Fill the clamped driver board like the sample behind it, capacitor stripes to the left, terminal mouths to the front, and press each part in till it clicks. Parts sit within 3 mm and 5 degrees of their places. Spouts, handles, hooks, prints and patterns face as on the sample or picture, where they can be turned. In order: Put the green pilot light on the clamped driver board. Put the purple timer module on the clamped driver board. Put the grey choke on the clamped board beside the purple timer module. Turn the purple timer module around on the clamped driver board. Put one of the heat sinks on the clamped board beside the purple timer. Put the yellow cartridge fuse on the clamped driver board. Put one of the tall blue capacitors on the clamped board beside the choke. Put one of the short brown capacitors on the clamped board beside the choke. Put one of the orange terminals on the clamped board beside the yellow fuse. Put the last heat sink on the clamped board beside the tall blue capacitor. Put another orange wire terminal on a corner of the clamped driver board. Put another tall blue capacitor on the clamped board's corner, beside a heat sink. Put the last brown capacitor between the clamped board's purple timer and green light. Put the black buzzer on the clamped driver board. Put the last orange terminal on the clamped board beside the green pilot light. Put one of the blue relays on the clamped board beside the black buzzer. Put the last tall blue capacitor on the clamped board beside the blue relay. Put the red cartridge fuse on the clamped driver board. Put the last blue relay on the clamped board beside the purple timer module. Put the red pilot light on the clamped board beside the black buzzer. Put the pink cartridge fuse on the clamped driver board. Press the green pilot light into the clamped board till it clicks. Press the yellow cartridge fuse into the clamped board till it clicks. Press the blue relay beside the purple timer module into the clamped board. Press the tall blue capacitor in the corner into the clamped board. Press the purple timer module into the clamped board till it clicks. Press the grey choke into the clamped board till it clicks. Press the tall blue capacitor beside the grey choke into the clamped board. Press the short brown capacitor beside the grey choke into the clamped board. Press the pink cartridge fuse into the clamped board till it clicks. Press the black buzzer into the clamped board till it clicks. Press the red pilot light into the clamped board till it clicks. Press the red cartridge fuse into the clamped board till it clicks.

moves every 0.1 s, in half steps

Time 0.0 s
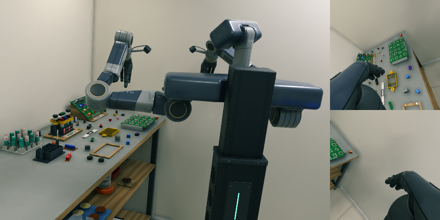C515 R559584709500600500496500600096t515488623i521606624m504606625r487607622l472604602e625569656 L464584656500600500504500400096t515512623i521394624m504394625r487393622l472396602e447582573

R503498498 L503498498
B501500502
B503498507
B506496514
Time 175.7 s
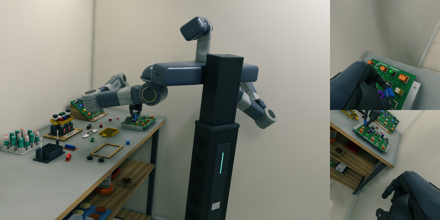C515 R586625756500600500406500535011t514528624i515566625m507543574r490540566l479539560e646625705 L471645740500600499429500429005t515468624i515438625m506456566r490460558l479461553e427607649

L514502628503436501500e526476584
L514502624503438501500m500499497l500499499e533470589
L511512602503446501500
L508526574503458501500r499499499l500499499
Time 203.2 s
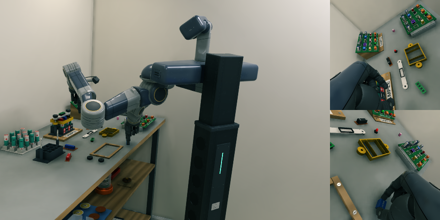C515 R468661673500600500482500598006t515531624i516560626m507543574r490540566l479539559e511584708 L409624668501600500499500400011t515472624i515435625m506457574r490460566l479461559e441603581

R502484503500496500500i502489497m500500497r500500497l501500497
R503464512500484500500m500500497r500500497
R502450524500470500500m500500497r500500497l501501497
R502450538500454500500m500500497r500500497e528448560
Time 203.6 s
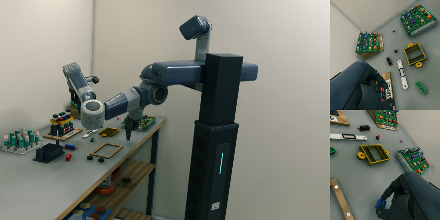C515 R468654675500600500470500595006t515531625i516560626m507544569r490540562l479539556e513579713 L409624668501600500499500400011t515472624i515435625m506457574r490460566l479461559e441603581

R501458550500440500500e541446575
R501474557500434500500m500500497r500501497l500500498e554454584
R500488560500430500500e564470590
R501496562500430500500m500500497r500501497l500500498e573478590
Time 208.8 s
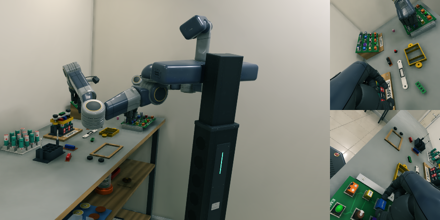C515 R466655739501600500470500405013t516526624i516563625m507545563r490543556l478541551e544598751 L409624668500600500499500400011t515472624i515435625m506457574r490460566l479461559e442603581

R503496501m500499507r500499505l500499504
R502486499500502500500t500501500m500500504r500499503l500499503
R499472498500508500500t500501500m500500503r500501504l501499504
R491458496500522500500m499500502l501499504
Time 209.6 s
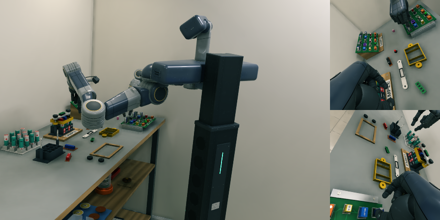C515 R458645737501600500434501425014t515526624i515568625m506542571r490541565l479539559e548592755 L409624668501600500499500400011t515472624i515435625m506457574r490460566l479461559e442603581

R449500488501576502500m500500502r500499501e502478503
R449500488501576502500m500501502e492466498
R447498489501576502500e475458489
R447498489501576502500e461444476
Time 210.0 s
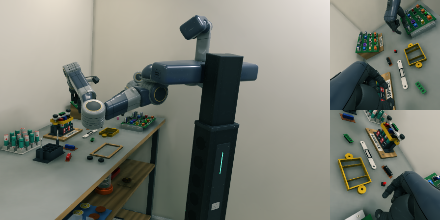C515 R446645735501600500404501472014t515526624i515568625m506543574r490540566l479539560e547585754 L409624668501600500499500400011t515472624i515435625m506457574r490460566l479461559e442603581

R446498487501576502500
R446498487501576502500
R446498487501578502500
R449504488501578502500
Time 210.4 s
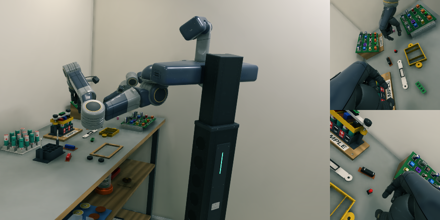C515 R434645732501600499404501528014t515526624i515568625m506543574r490540566l479539560e534575744 L409624668500600500499500400011t515472624i515435625m506457574r490460566l479461559e441603581

R450510490501574502500e421498416
R461530493503562501500
R473548493503548501500
R488546495500530500500
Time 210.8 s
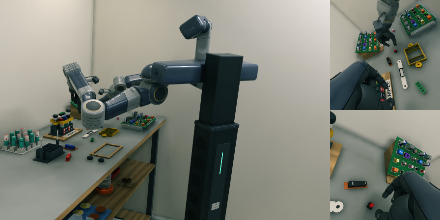C515 R424651730500600500427500568014t515526624i515568625m506543574r490540566l479539560e519578728 L409624668501600500499500400011t515472624i515435625m506457574r490460566l479461559e442603581

R497530499500514500500
R503514501
hold
hold
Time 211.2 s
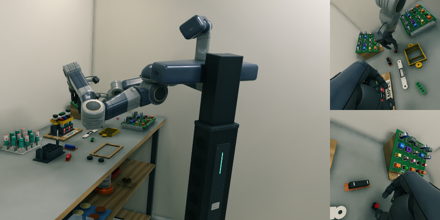C515 R424655730500600500431500573014t515526624i515568625m506543574r490540566l479539560e518582725 L409624668500600500499500400011t515472624i515435625m506457574r490460566l479461559e442602581

hold
R502506499t500501500
R502514499503500501500t500510498i501491498m500500499r500500499l500500499
R503518498t499503500i500497500m500500501r500500501l501500500
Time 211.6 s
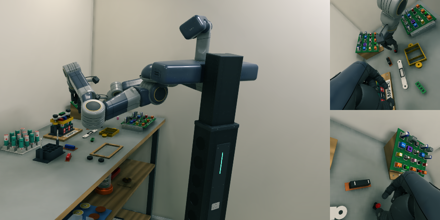C515 R423657730500600501431499573007t515531624i515563624m506543573r490540565l479539559e517583724 L409624668501600500499500400011t515472624i515435625m506457574r490460566l479461559e442603581

R503518498500500500500t500507499i501493499m499500500r499500500
R503514498t502517494i503484494m500500498r500500498l500501498
R503508498t501503499i501496499m500501500r499500500l500501500
Rt500493502i499506502m500500501r500500501l500500501
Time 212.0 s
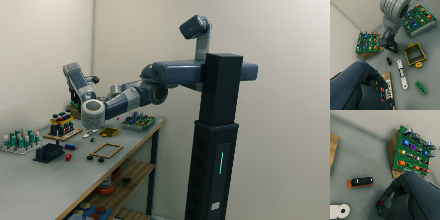C515 R423660730500600500431500573000t516536623i517558623m506544573r490540565l479540559e517585724 L409624668501600500499500400011t515472624i515435625m506457574r490460566l479461559e442603581

Rt499495502
R503500501t500505499i500496499m500500499r500500499l500500499
Rt499498500i499501500m500500501r500500501l501500500
Rt500503501i500499501m500500501r500500501l501500500
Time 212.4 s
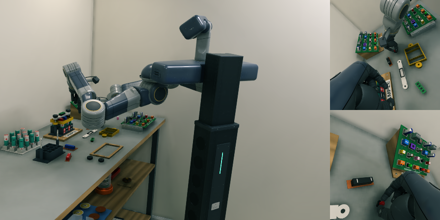C515 R423660730500600500431500573003t515534624i516560625m506543574r490540566l479539559e517585724 L409624668501600500499500400011t515472624i515435625m506457574r490460566l479461559e442603581

Ri500500501r500500501l500500501
R503500498t500504500i500497500
Rt500506500i500495500
hold
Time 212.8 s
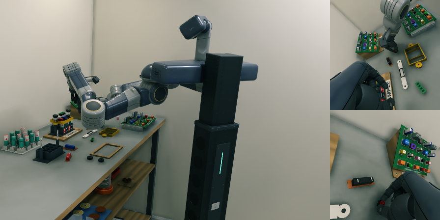C515 R423661730500600500431500573000t515537625i516559626m506543575r490540566l479539560e517585724 L409624668501600500499500400011t515472624i515435625m506457574r490460566l479461559e442603581

Rt500502499i500498499
Rt501506497i501494497m500500498r500500498l500500498
R505494501t501510496i502490496m500500497r500500497l501500497
R506484503m500500497r500500497
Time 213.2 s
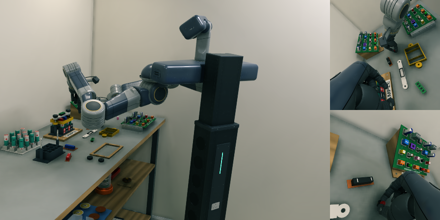C515 R424660730500600500431500573000t515538624i516558625m506544572r490540564l479539558e517585724 L409624668501600500499500400011t515472624i515435625m506457574r490460566l479461559e442603581

R519466510500496500500t501510497m500500497r500500497l501501497
R539448515500490500500m500500497r500500497
R565436532500486500500m500500497r500500497l500500498e558434573
R590436543498482501500m500500497r500500497l500500498e581428584
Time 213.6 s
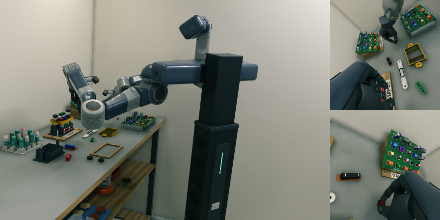C515 R433649735500600501426499567000t515538624i516558625m506544569r490540561l479540555e525575735 L409624668501600500499500400011t515472624i515435625m506457574r490460566l479461559e442602581

R606444552500478500500e600436585
R612456553500476500500m500500497r500501497l500501498e611448576
R615474554499476498500e616460564
R615490554499476498500m500500497r500501498l500501498e616472553
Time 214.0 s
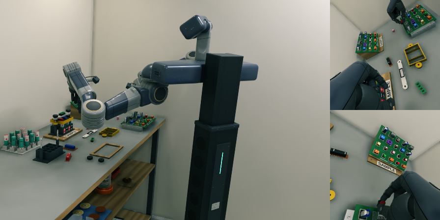C515 R457641747500600501415499553000t515538624i516558625m506544566r490541558l478541552e548563751 L409624668501600500499500400011t515472624i515435625m506457574r490460566l479461559e442603581

R615498554497476499500e619482542
R613500555497478499500e621490534
R609504552499478498500t502510497m500501498r499501499e615500523
R602514547500478500500e606510515
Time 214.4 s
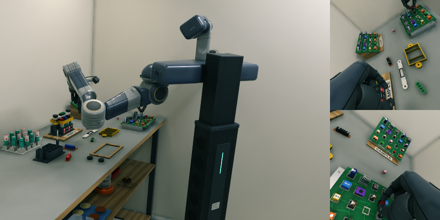C515 R481642759500600501407500538000t515538624i516558625m506545563r490542556l478541551e575560759 L409624668501600500499500400011t515472624i515435625m506457574r490460566l479461559e442603581

R582532538500482500500e580524511
R557546527500488500500e550534510
R531542514499492498500e521530509
R514526504
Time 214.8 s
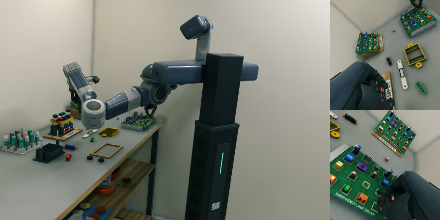C515 R491650764500600500404500530000t515538624i516558625m507545563r490542556l478541551e587565761 L409624668501600500499500400011t515472624i515435625m506457574r490460566l479461559e442603581

R504512500
hold
hold
hold
R503504498504502502500
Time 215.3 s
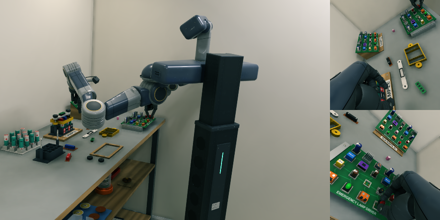C515 R491651764500600500405500530000t515538624i516558625m507545563r490542556l478541551e587566761 L409624668501600500499500400011t515472624i515435625m506457574r490460566l479461559e442603581

R505508497508506502500
R504510495
R503510498
R504510500
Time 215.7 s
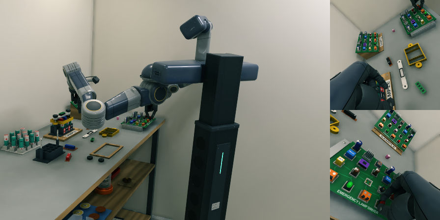C515 R492653764499600504405498532000t515538624i516558625m507545563r490542556l478541551e587566761 L409624668501600500499500400011t515472624i515435625m506457574r490460566l479461559e442603581

R503506501
hold
R502500499
hold
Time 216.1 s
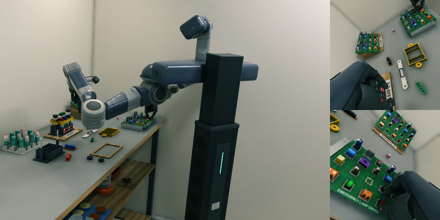C515 R492654764499600504405498532000t515538624i516558625m507545563r490542556l478541551e586567762 L409624668501600500499500400011t515472624i515435625m506457574r490460566l479461559e442603581

hold
Rt501505499i501496499
R502498499t501500500i500499500
Rt500499500i500501500
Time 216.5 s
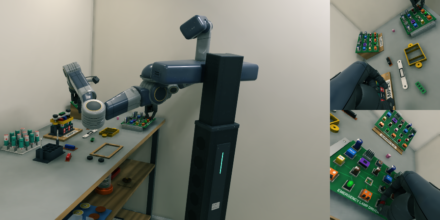C515 R492654764499600504405498532000t516537625i517558625m507545562r490542556l478541551e586567761 L409624668501600500499500400011t515472624i515435625m506457574r490460566l479461559e442603581

Rt500497500i500503500
Rt500497500i500504500
R503496498t500493500i499506500m500500502r500499502l500499502
R502488499i499504500m500497504l500499504
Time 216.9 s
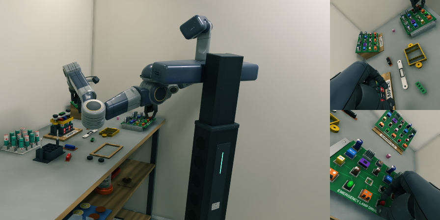C515 R492654764499600504405498532006t515533625i516563625m506545563r490542557l478541552e586567761 L409624668501600500499500400011t515472624i515435625m506457574r490460566l479461559e442603581

R494478501500504500500i499502500m500498508r500499506l500499503
R475462505498514501500m500500505r500499504l501498503
R452450509498526501500t500499500m500500503l501498503
R424460516500540500500m500500502r500500502l501499503e417486493
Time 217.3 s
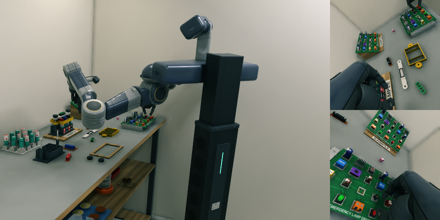C515 R486647765499600503409498542010t515529624i515565625m507543570r490540562l478539556e582564761 L409624668500600500499500400011t515472624i515435625m506457574r490460566l479461559e442603581

R401480521498550501500m500499503r500500502e382504488
R387492524498556501500m500500502r500500502l501500502e367520478
R382498524498556501500m500500502r500500502e359530464
R390508522498552501500r500500502
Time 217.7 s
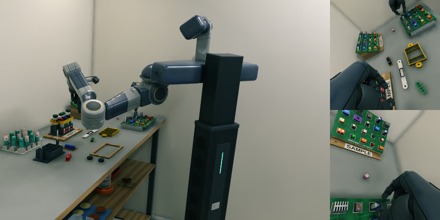C515 R462644770500600501432500574010t515529625i515565625m507542572r490540565l479538559e555567756 L409624668501600500499500400011t515472624i515435625m506457574r490460566l479461559e442603581

R403516520500550500500m500501502l500501501
R422534517500544500500
R441550514501534502500
R466548508501522502500
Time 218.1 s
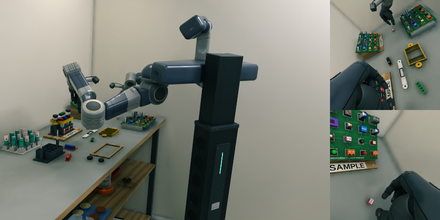C515 R444651774500600499459501591010t515529625i515565625m507543574r490540566l479539560e532580743 L409624668501600500499500400011t515472624i515435625m506457574r490460566l479461559e442603581

R487534505
R499516503503502501500
hold
hold
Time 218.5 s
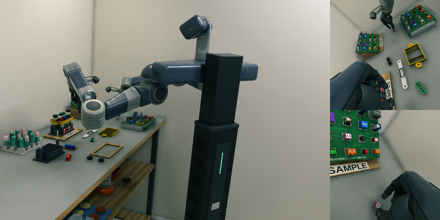C515 R442656774500600500463500593010t515529625i515565625m507543574r490540566l479539560e528584740 L409624668500600500499500400011t515472624i515435625m506457574r490460566l479461559e442603581

hold
R503506498
R503512498
R503516498
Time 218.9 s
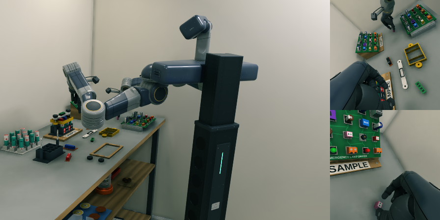C515 R441658774500600500463500593010t515529625i515565625m507543574r490540566l479539560e528585740 L409624668501600500499500400011t515472624i515435625m506457574r490460566l479461559e442603581

R503516501
R504512500
R504506500
hold
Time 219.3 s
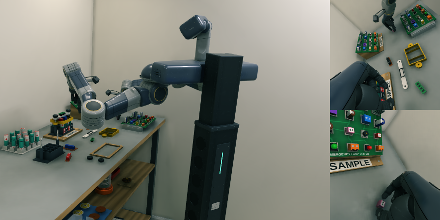C515 R442660774500600500463500593010t515529625i515565625m507543574r490540566l479539560e528587739 L409624668501600500499500400011t515472624i515435625m506457574r490460566l479461559e442603581

R503500501
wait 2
R503498498
hold
Rt500505500i500495500
R504500500
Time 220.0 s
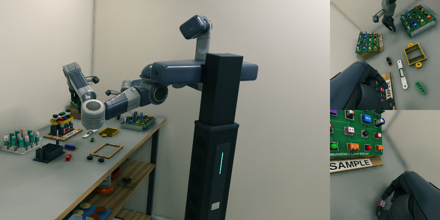C515 R441660774500600500463500593007t515531625i515563626m507543574r490540566l479539560e528587739 L409624668501600500499500400011t515472624i515435625m506457574r490460566l479461559e442603581

Rt499505500i500495500
Rt500505500i501495500
Rt500505500i501495500
Rt500503499i500497499
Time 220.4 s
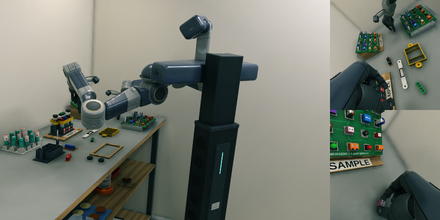C515 R442661774500600500463500593002t515534625i516559626m507543574r490540566l479539560e528587739 L409624668501600500499500400011t515472624i515435625m506457574r490460566l479461559e442603581

R503496498t501507497i501493497m500500498r500500498l500500498
R503490498t501511496i502489496m500500497r500500497l501500497
R506474499500490500500m500500497r500500497
R513452495500476500500m500500497r500500497l501501497
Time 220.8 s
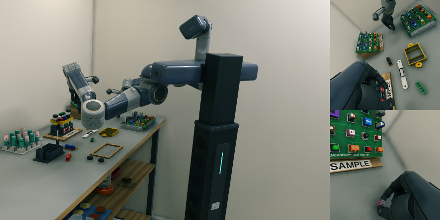C515 R442657774500600500458500591001t515535624i516558625m507544571r490540563l479539557e529586741 L409624668501600500499500400011t515472624i515435625m506457574r490460566l479461559e442603581

R523440489498460501500m500500497r500500497
R533438485498444501500m500500497r500500497l500500498e572452556
R538452482500434500500m500500497r500501497l500500498e579464552
R541472479500430500500e578492547
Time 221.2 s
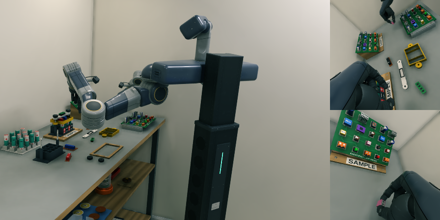C515 R449646771500600501424500565001t515535624i516558625m507544567r490540559l479540554e544576752 L409624668501600500499500400011t515472624i515435625m506457574r490460566l479461559e442603581

R541488479498428501500m500500497r500501497l500501498e577512541
R542496480497428499500
R542500480498428501500m500500497r500501498l500501498
R542500480498426501500
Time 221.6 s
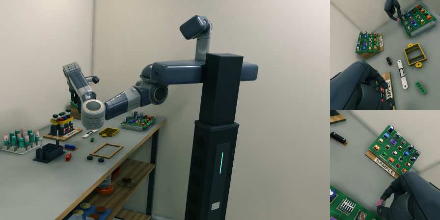C515 R457645766500600500401500517001t515535624i516558625m507544564r490541557l478541552e559581760 L409624668501600500499500400011t515472624i515435625m506457574r490460566l479461559e442603581

R544500479500426500500e537552511
R542500480500426500500t502511497m500501499r500502499e521544504
R541500479500426500500e509536499
R541500479500426500500
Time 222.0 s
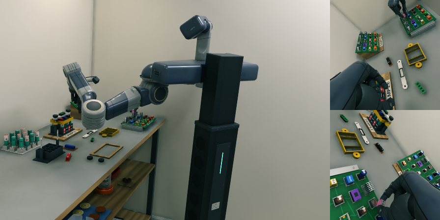C515 R466645762500600500407500463001t516535624i516558625m507545563r490543556l478541551e565590761 L409624668501600500499500400011t515472624i515435625m506457574r490460566l479461559e442603581

R542498480500426500500
R542500480500426500500
R542500480500428500500e467506491
R542500480502428499500e464492491
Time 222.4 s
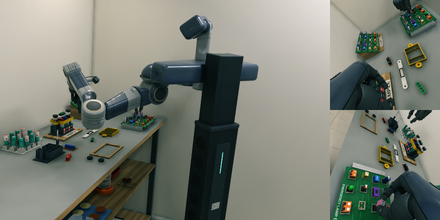C515 R474645758499600500440499420001t516535624i516558625m507545563r490543556l478541551e562595760 L409624668501600500499500400011t515472624i515435625m506457574r490460566l479461559e442603581

R537508483502434499500
R529520486500446500500
R520528491500464500500
R511526496502482499500
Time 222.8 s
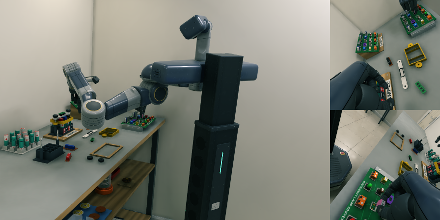C515 R479649755499600500471500404001t516535624i516558625m507545563r490543556l478541551e556596758 L409624668501600500499500400011t515472624i515435625m506457574r490460566l479461559e442603581

R506518499501494497500
R503508498
R502502499500500500500
hold
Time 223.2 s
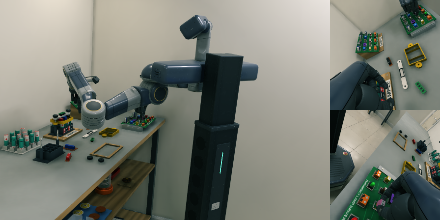C515 R480651755500600500473500404001t516535624i516558625m507545563r490543556l478541551e555597757 L409624668501600500499500400011t515472624i515435625m506457574r490460566l479461559e442603581

hold
R503502501501504502500
R504508502499508503500
R504510502
R503510501
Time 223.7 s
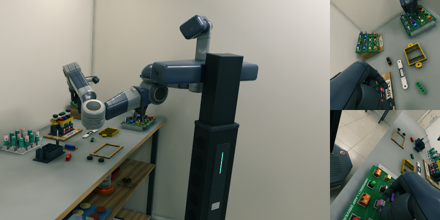C515 R480653756499600499469499405001t516535624i516558625m507545563r490543556l478541551e556598758 L409624668501600500499500400011t515472624i515435625m506457574r490460566l479461559e442603581

R502508499
R503506498
hold
R503500501
